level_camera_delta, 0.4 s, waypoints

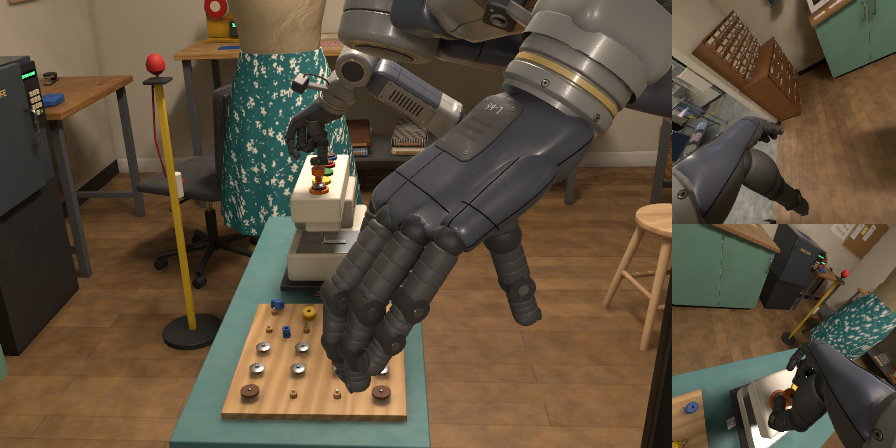R -75 399 1246, -10 99 -8, -63 0 78, 25, tips 17 19 106, 16 75 108, 7 44 74, -10 40 65, -22 39 59. L 52 210 337, 0 100 0, 95 0 31, 96, tips 15 12 123, 21 -106 124, 4 -106 125, -13 -107 122, -28 -104 102. Base. Camera 661, -2 39 92, 100 4 0

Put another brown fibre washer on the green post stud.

R471555365500476500499t500500500i500500500m500500500r500500500l500500499 L500500500500500500500
